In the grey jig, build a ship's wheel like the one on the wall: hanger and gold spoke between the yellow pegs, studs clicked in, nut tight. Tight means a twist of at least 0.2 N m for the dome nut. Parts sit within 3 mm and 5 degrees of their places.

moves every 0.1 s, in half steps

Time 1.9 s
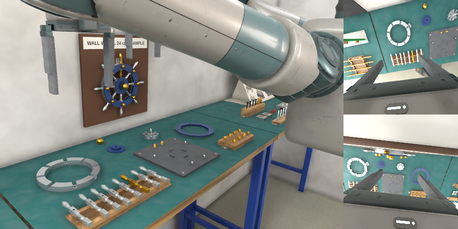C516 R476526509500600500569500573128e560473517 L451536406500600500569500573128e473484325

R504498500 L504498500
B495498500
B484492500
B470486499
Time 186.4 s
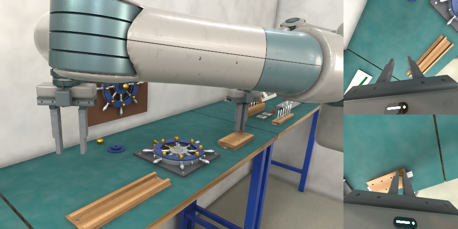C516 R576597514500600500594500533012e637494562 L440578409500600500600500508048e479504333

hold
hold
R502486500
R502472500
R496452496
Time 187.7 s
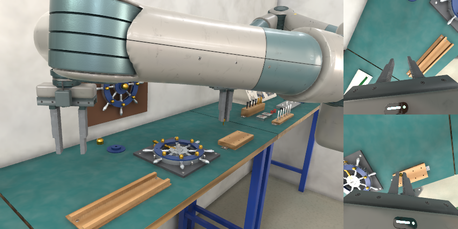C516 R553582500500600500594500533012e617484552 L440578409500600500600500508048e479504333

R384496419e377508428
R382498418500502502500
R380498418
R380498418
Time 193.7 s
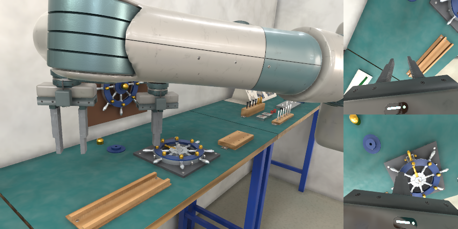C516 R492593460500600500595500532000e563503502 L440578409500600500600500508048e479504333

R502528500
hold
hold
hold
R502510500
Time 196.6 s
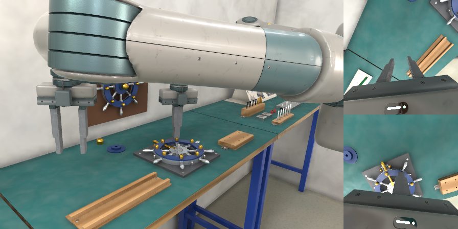C516 R509593480499600500595501532000e577498524 L440578409500600500600500508048e479504333

hold
R504526500
hold
hold
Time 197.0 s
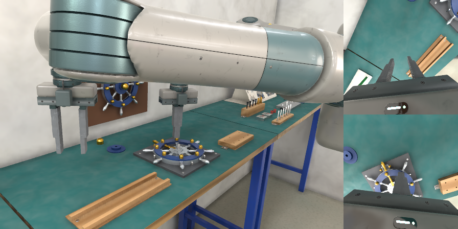C516 R509593480499600500595501532000e577498524 L440578409499600500600501508048e479504334

hold
R506510502
R508496500
R528484493
R553474484
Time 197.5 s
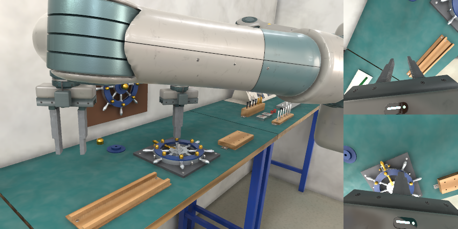C516 R511593479500600500595500532000e577498524 L439579409500600500600500508048e479504334

R575476477
R581488474e521472519
R563512479
R537526488
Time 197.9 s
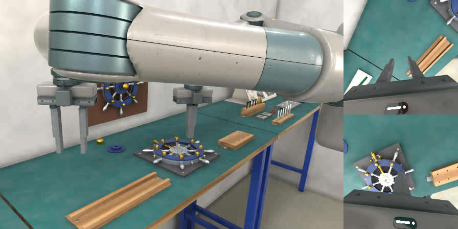C516 R522591476499600500595501532000e582493528 L440578409500600500600500508048e479504333

R516532495
R508532498
hold
R506526500
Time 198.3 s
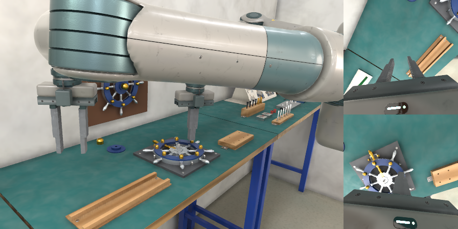C516 R522593475499600500595501532000e581494528 L440578409499600500600501508048e479504333

hold
hold
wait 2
R506510498
R508496496
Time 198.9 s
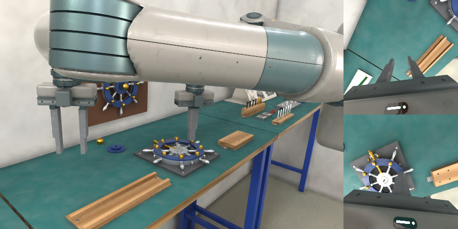C516 R522593475499600500595500532000e581494528 L440578409500600500600500508048e479504334

R517484477
R528476453
R537476434
R539490428e480480467
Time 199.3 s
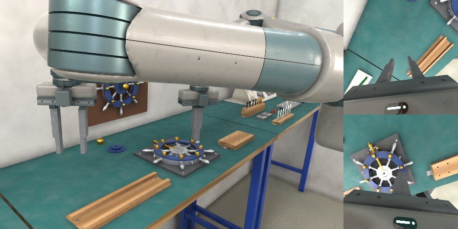C516 R526590468500600500595500532000e581491527 L440578409500600500600500508048e479504333

R531510443e479498473
R520526467
R509532486
R506532496
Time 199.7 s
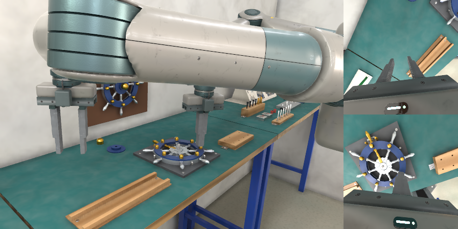C516 R529593463500600500595500532000e578491523 L440578409500600500600500508048e479504333

R506526498
R506526498
hold
hold
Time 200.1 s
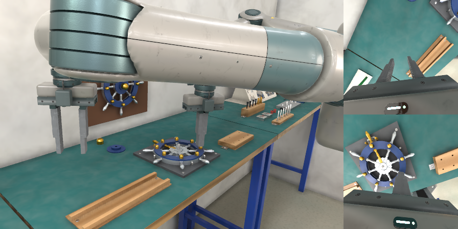C516 R529593463499600500595500532000e578491523 L440578409500600500600500508048e479504334

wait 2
R506510498
R504496494
R497484474
R490476449
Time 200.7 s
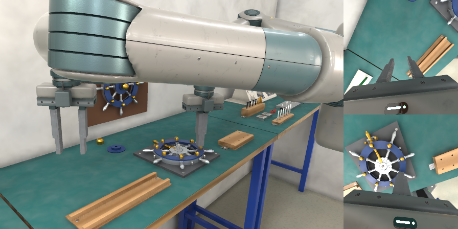C516 R529593462500600500595500532000e578491523 L440579409500600500600500508048e479504333

R481478429
R478490423
R483512441
R492526464e474520465
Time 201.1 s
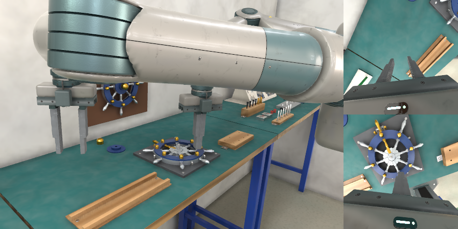C516 R525591451500600500595500532000e572491514 L440578409500600500600500508048e479504333

R499532486
R502530496
R502526498
hold
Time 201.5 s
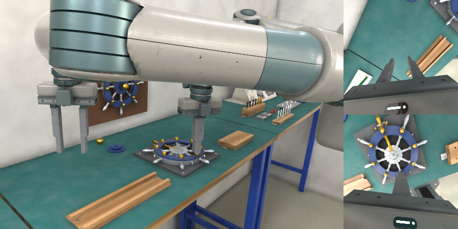C516 R525593449500600500595500532000e570492513 L440578409499600500600501507048e479504334

hold
hold
hold
hold
R502510498
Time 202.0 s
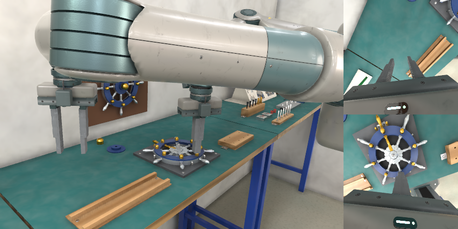C516 R525593449500600501595500532000e570493512 L440578409499600500600500508048e479504334

R498496496
R481484487
R457476474
R439478467
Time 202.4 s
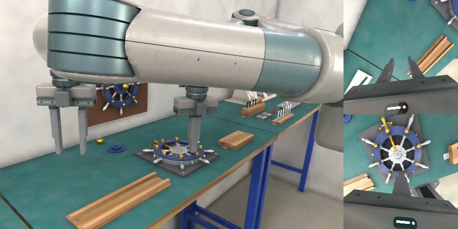C516 R520591447500600500595500532000e569493510 L440579409500600500600500508048e479504333

R432490463
R447510474
R469526485
R488532493
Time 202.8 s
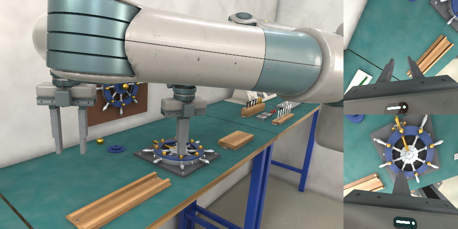C516 R512592443501600500595499532000e565496504 L440578409500600500600500508048e479504333

R498530498
R500526498
hold
hold
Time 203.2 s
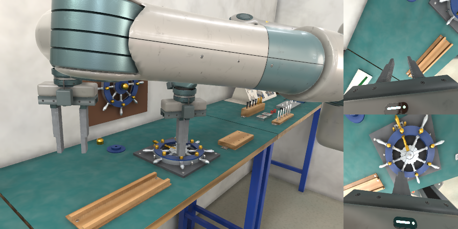C516 R512593443500600500595500532000e564497503 L440578409499600500600501507048e479504334

hold
L500500500
hold
R500518498
R500504498
R488490503
